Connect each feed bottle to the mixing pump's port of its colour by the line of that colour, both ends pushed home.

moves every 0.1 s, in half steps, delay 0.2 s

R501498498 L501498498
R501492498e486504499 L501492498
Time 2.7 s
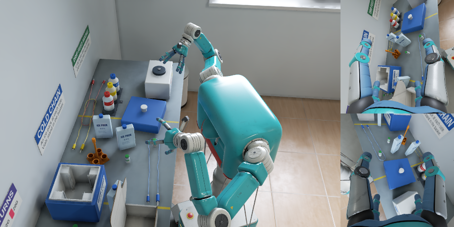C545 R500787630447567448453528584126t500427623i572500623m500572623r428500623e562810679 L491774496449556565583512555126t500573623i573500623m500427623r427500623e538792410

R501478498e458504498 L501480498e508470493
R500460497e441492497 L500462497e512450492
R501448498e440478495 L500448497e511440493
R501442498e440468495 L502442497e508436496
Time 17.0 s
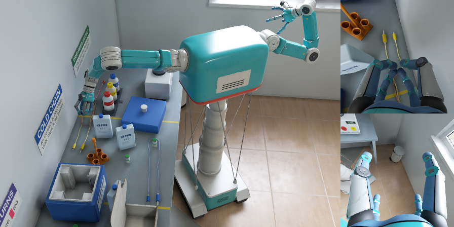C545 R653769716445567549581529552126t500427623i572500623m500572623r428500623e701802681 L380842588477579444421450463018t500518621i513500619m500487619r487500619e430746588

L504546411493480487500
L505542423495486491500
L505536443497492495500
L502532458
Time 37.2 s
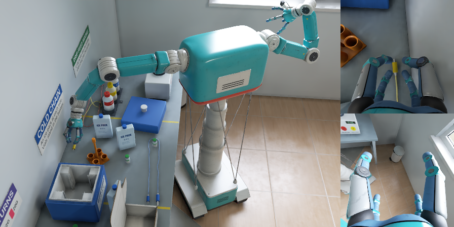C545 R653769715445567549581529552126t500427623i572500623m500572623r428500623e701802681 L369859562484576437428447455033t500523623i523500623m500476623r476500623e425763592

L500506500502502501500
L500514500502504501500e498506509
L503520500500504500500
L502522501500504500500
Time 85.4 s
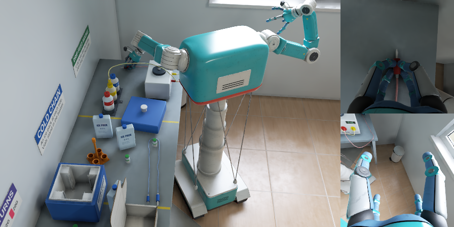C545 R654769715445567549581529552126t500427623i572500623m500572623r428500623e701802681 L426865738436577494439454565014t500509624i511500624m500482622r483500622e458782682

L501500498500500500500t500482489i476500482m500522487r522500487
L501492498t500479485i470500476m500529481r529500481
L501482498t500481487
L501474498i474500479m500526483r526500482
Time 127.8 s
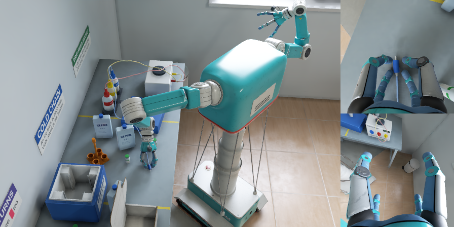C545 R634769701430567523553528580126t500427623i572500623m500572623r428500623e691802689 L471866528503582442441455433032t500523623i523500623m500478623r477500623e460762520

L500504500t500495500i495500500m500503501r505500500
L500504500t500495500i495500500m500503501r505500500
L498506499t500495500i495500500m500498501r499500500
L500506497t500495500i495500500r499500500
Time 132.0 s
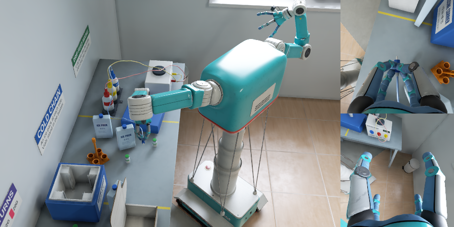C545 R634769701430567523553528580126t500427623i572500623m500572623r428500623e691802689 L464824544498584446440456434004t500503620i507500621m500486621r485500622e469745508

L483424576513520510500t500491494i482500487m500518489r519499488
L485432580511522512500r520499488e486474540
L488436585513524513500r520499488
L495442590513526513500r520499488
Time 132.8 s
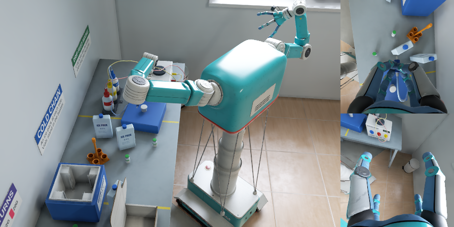C545 R634769701430567523553528580126t500427623i572500623m500572623r428500623e691802689 L459797580467588466427454450004t500503620i507500621m500486621r485500622e463735529

L519480602507530513500r520499488
L524486601504532514500r520499488e498482596
L531490602502534514500r520499488
L538496600500534513500r520499488
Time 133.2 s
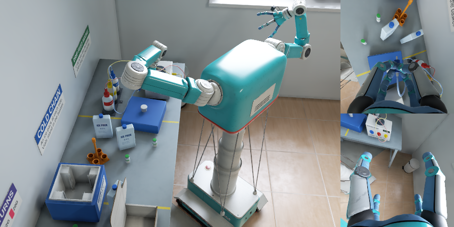C545 R634769701430567523553528580126t500427623i572500623m500572623r428500623e691802689 L462792603452585479422448465004t500503620i507500621m500486621r485500622e461731548

L548504594498534512500r520499488
L557508589497534513500r520499488
L566514584497536513500r520499488
L574520574496536512500r520499488e540504601
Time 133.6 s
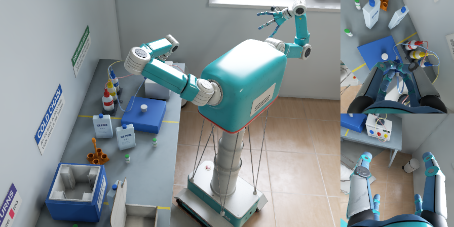C545 R634769701430567523553528580126t500427623i572500623m500572623r428500623e691802689 L472793624440580491422439486004t500503620i507500621m500486621r485500622e464731571

L581524565496534512500r520499488e545506597
L585530557494532511500r520499488e558498595
L586538553493534509500r520499488e569494590
L584546549493532509500r520499488e568508585
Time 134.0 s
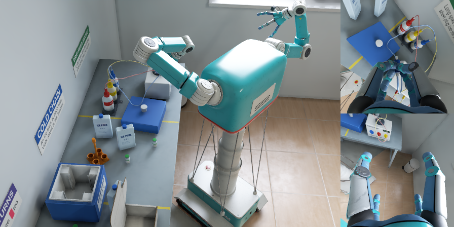C545 R634769701430567523553528580126t500427623i572500623m500572623r428500623e691802689 L488798639433574504427432508004t500503620i507500621m500486621r485500622e474731592

L582554545494530508500r520499488
L574562541494530508500r520499488
L567570541492530507500r520499488
L557578540493528505500r520499488
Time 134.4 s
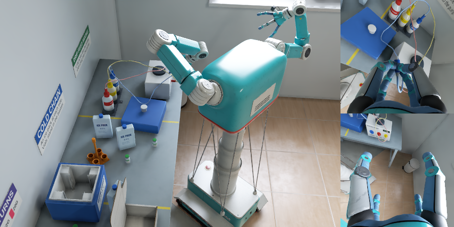C545 R634769701430567523553528580126t500427623i572500623m500572623r428500623e691802689 L506810650430569516436429529004t500503620i507500621m500486621r485500622e489736610

L544586541493526505500m501518489r520499488
L530592539495524503500t500490493i480500486m501520488r521499487
L517598539495522503500t500488492i478500484m501522486r524499485
L501594534496520505500t500486490i475500481m501525483r526499482
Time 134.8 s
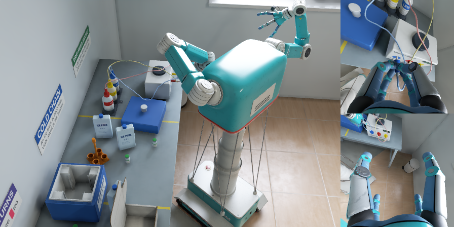C545 R634769701430567523553528580126t500427623i572500623m500572623r428500623e691802689 L516831660431567527447428545004t500503620i507500621m500486621r485500622e499750620

Re501502498 L487584526498516503500t500485489i474500479m501526482r527499481e507566508
L478570518497512500500m501526482r527499481
L476552511t500488491i477500483m501523485r524499484
L477534507500502500500t500492495i482500488m501518490r519499489
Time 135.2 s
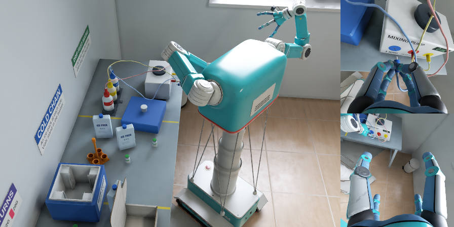C545 R634769701430567523553528580126t500427623i572500623m500572623r428500623e691802689 L513847665432567532454428552003t500503620i506500621m500486621r486500622e502764622

L483520502r519499489
L490508500m501518489r519499488
Lt500491494r519499488
Lm501519489r519499488
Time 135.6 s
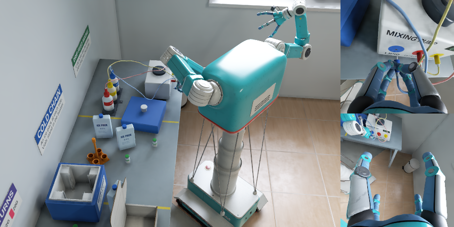C545 R634769701430567523553528580126t500427623i572500623m500572623r428500623e691802689 L510853667433567532454428553004t500503620i507500621m500486622r486500622e501767622

Lm501519489r519498488
Lm501519489r519498489
Lm501519489r519498489
Lm501519489r519498489
Lm501519488r519498488
Lm501519488r519498488
Lm501519489r519498488
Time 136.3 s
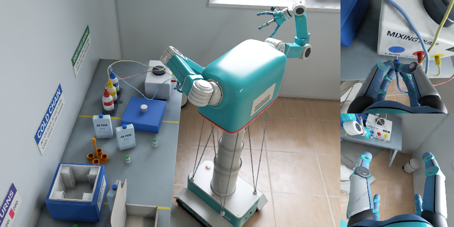C545 R634769701430567523553529580126t500427623i572500623m500572623r428500623e691802689 L509853667433567532454428553004t500503620i507500621m500486621r486500622e501767622

Lm501519489r519498488
L498498499m501519489r519498489
L494496498500502503500m501519489r519498489
L490494497502504504500m501519489r519498489
L487494497502504504500m501519489r519498489
L488496498500504503500m501519489r519498488
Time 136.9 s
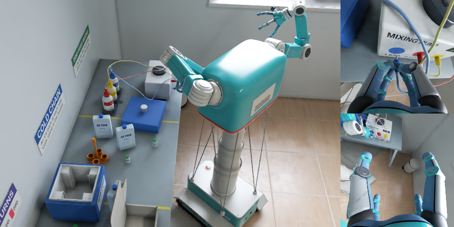C545 R634769701430567523553529580126t500427623i572500623m500572623r428500623e691802689 L508852666432565533456427553004t500503620i507500621m500486622r486500622e500767621

L493498499m501519489r519498488
L494498501m501519488r519498488
L493498499m501519489r519498489
L491498498m501519489r519498489
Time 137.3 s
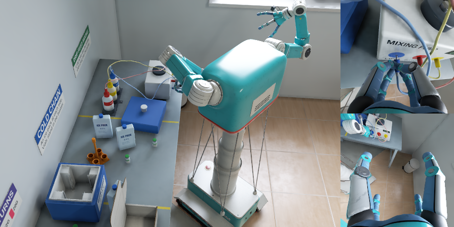C545 R634769701430567523553529580126t500427623i572500623m500572623r428500623e691802689 L506852666432565535458427554004t500503620i507500621m500486622r486500622e499766621

L490498500m502519489r519498489
L486498502t500490493i480500486m502520487r521498487
L483500502t500488492i478500483m501523485r523498485
L480500502t500487490i475500480m501525482r526498482
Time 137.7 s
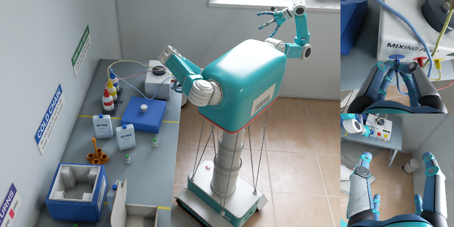C545 R634769701430567523553529580126t500427623i572500623m500572623r428500623e691802689 L505852666432565535458427554004t500503620i507500621m500486621r486500622e498766620

L476502504t500486489i474500479m501526481r527498481
L473504504t500486490m501526482r527498482
L471504505m502526482r527498482
L471504505r527500481
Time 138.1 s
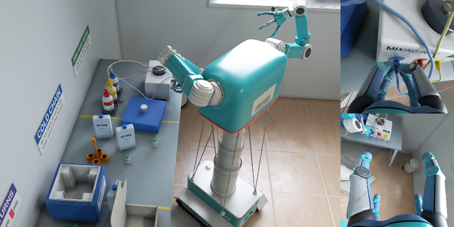C545 R634769701429567523553529580126t500427623i572500623m500572623r428500623e691802689 L504852667433565535458427554003t500502619i507500621m500486621r486500622e497766620

hold
L483502502
L494498501
L501496498
L506496499
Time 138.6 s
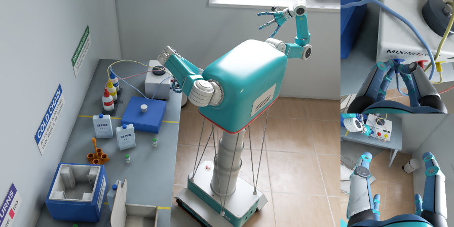C545 R634769701429567523553529580126t500427623i572500623m500572623r428500623e691802689 L503852667432565535458427554003t500502619i507500621m500486621r486500622e497766620

L506496499
L506496499t500488492i477500483m500523485r524500484
Lt500487491i476500481m500525484r526500482
Lt500486490i474500480m500526483r527500481
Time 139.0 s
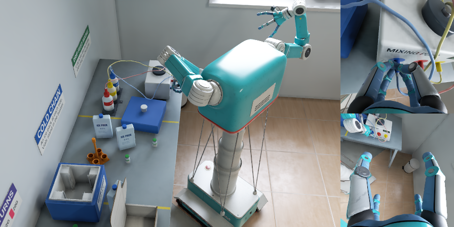C545 R634769701430567523553528580126t500427623i572500623m500572623r428500623e691802689 L503852667432564534458427554003t500502620i507500621m500486621r486500622e497766620

Li474500479m500526482
Lt500493495i486500491m500514492r515500492
L503498500t500501500i499500500m500501500r500500501
L500498500t500502500i501500500m500499500r499500500
Lt500503500i502500499m500498499r498500499
Lt500503500i503500499m500497499r497500499
Lt500511501i509500500m500492500r492500500
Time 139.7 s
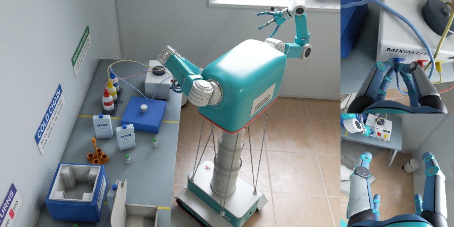C545 R634769701430567523553528580126t500427623i572500623m500572623r428500623e691802689 L503852667432565535458427554008t500505620i509500622m500483622r484500623e497766620

L507490495t500515502i511500501m500488501r488500500
L516474490t500513502i510500501r491500500
L522452482500504500500t500508502i507500501m500497501r498500501
L526432477500512500500m500503501r503500501
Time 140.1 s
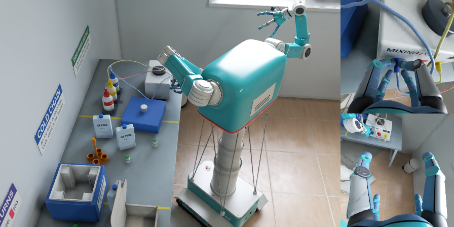C545 R634769701430567523553529580126t500427623i572500623m500572623r428500623e691802689 L504851666432565535458427554028t500517621i518500622m500475622r476500622e497764620

L520414475500520503500t500502501m500505501
L513402477500524503500
L503396480499526502500t500501500m500502500
L496392486499528502500t500501500i501500500e476394453
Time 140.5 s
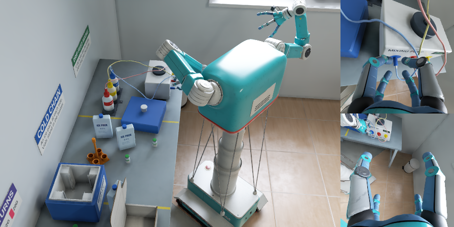C545 R634769701430567523553529580126t500427623i572500623m500572623r428500623e691802689 L509836661435564542465427558033t500522623i522500623m500475623r476500623e495749617

L490398490497528500500e474402443
L489406494497522500500
L492422497497516500500
L496436499496510499500
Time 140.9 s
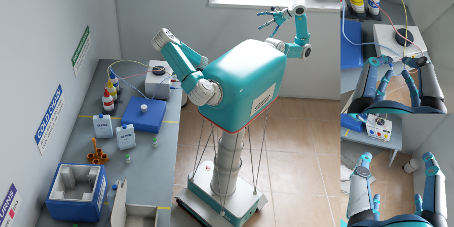C545 R634769701430567523553529580126t500427623i572500623m500572623r428500623e691802689 L508814659444564552477428565033t500523623i523500623m500477623r477500623e489729606

L500454500496506499500
L503470500
L503486500
L502492501
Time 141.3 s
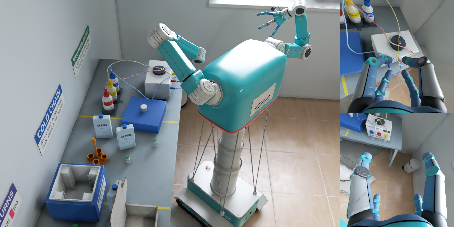C545 R634769701430567523553529580126t500427623i572500623m500572623r428500623e691802689 L508802658448566554482429568033t500523623i523500623m500477623r477500623e487721599

hold
hold
hold
hold
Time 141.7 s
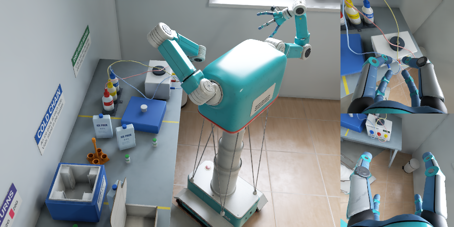C545 R634769701430567523553529580126t500427623i572500623m500572623r428500623e691802689 L508801659448566554482429568033t500523623i523500623m500477623r477500623e488721599

hold
hold
hold
hold
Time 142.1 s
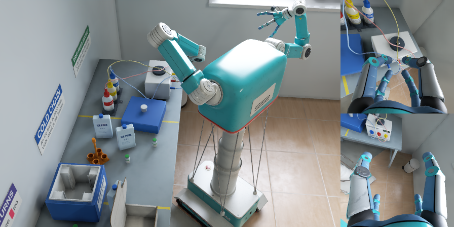C545 R634769701430567523553529580126t500427623i572500623m500572623r428500623e691802689 L508801659448566554482429568033t500523623i523500623m500477623r477500623e488721599

hold
L501498498
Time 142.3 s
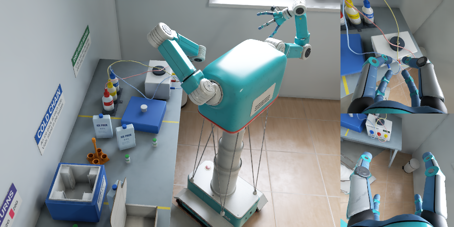C545 R634769701430567523553528580126t500427623i572500623m500572623r428500623e691802689 L508801659448566554482429568033t500523623i523500623m500477623r477500623e488721599

done
